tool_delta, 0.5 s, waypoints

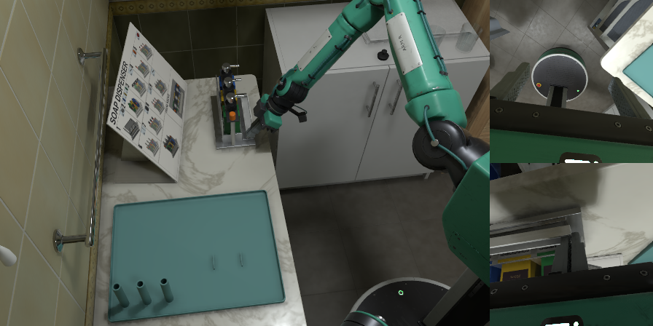R 18 1127 981, -56 82 -8, 12 -2 -99, 2. L 141 814 175, 0 100 0, -57 0 83, 110. Base. Camera 1175, 0 79 61, 100 0 0

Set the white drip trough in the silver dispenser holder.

R499498505500500500498 L501499500500500500500 B500500500
